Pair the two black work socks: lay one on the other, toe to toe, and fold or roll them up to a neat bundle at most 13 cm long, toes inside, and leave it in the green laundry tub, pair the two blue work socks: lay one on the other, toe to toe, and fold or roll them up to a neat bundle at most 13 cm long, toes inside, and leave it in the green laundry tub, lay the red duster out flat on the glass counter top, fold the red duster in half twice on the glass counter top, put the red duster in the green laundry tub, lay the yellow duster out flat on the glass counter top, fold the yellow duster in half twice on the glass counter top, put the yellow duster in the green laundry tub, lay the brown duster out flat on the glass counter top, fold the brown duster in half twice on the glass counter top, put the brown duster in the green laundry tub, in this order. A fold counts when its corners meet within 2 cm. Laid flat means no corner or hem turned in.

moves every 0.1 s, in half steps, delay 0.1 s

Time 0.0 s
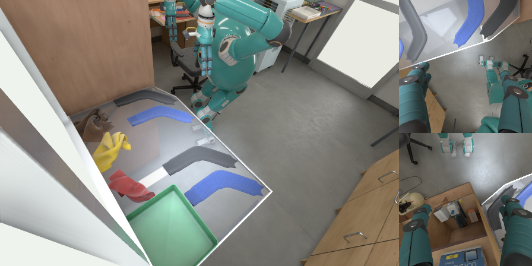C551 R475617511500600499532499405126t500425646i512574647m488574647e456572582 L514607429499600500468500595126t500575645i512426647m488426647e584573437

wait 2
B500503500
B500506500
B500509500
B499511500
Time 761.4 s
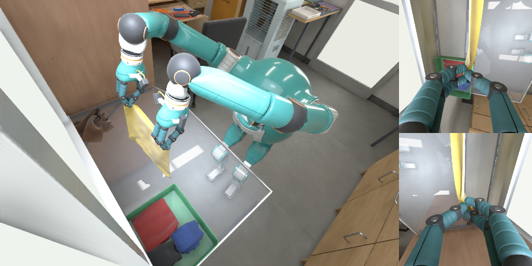C551 R454616373484598487429479432000t500495646i512507647m488496643e477585448 L489616331484598486575521563000t500507645i512494646m488497646e569584338

hold
hold
hold
hold
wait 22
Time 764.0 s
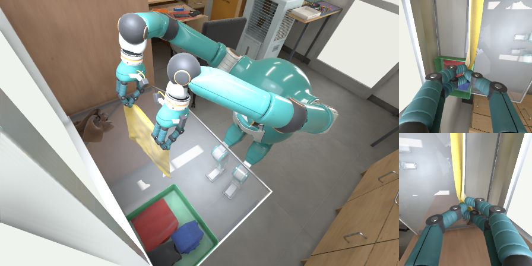C551 R454616373484598487429479432000t500495646i512507647m488496643e477585448 L489616331484598486575521563000t500506645i512494646m488497646e569584338

hold
hold
hold
hold
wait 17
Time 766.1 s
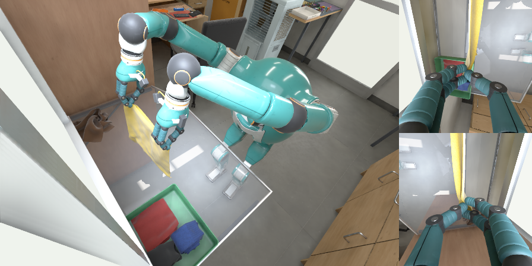C551 R454616373484598487429479432000t500495646i512507647m488496643e477585448 L489616331484598486575521563000t500506645i512494646m488497646e569584338

hold
hold
hold
hold
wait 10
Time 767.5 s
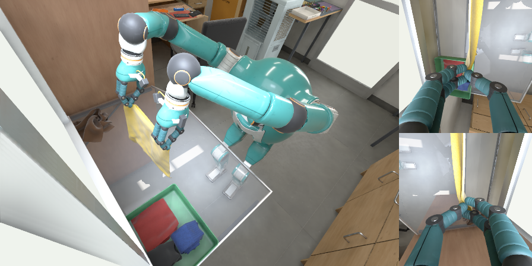C551 R454616373484598487429479432000t500495646i512507647m488496643e477585448 L489616331484598486575521563000t500506645i512494646m488497646e569584338

hold
hold
hold
hold
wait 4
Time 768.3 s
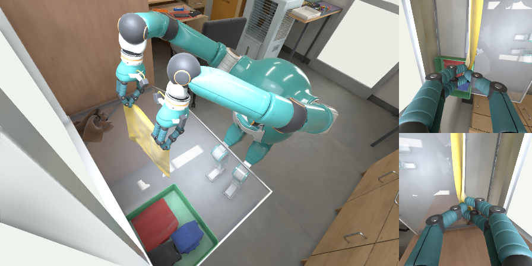C551 R454616373484598487429479432000t500495646i512507647m488496643e477585448 L489616331484598486575521563000t500506645i512494646m488497646e569584338

hold
hold
hold
hold
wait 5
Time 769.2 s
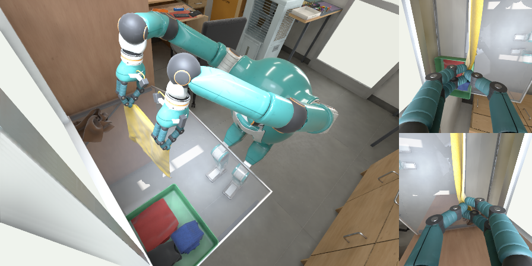C551 R454616373484598487429479432000t500495646i512507647m488496643e477585448 L489616331484598486575521563000t500506645i512494646m488497646e569584338

hold
hold
hold
hold
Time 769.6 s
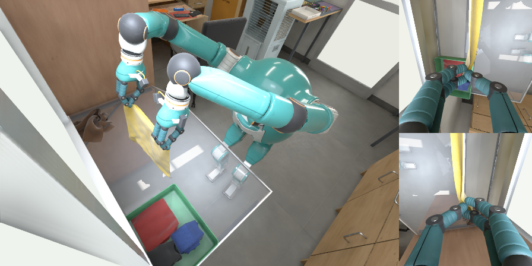C551 R454616373484598487429479432000t500495646i512507647m488496643e477585448 L489616331484598486575521563000t500506645i512494646m488497646e569584338

hold
hold
hold
hold
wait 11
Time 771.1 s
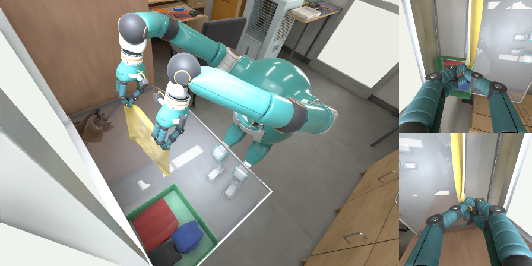C551 R454616373484598487429479432000t500495646i512507647m488496643e477585448 L489616331484598486575521563000t500506645i512494646m488497646e569584338

hold
hold
hold
hold
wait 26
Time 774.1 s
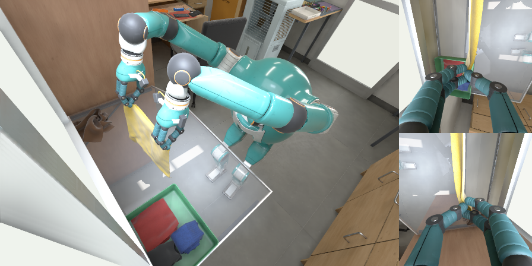C551 R454616373484598487429479432000t500495646i512507647m488496643e477585448 L489616331484598486575521563000t500506645i512494646m488497646e569584338

hold
hold
hold
hold
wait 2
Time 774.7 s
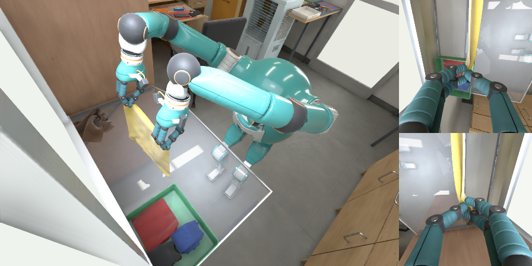C551 R454616373484598487429479432000t500495646i512506647m488496643e477585448 L489616331484598486575521563000t500506645i512494646m488497646e569584338

hold
hold
hold
hold
